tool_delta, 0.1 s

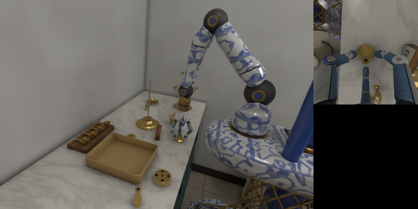R 168 513 827, 1 100 0, -81 1 59, 50, tips 0 -33 147, 28 17 146, -29 17 146. Base. Camera 555, 3 39 92, 100 -7 0

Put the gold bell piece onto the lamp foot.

R500500511500500500501t500500500i500500500m500500500 B500500500
